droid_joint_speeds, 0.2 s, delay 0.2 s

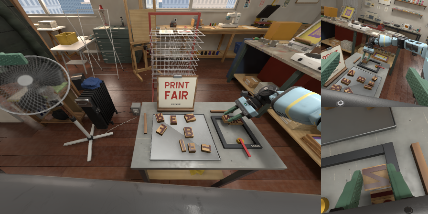R joints 93 48 -99 52 -45 77 -101, 549 -368 60, -4 62 -78, 100 5 0, 41. L joints 37 46 41 132 -54 83 -7, 275 291 456, 36 -93 -7, -93 -36 -1, 110. Torso joints 496. Base. Camera 123 5 543, 71 4 -71, 6 -100 0

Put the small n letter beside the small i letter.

[-0.04, -0.04, 0.01, -0.09, 0.01, 0.01, -0.05, 0.71, 0.00, 0.00, 0.00, 0.00, 0.00, 0.00, 0.00, 0.00, 0.000, 0.000, 0.000, 0.00]
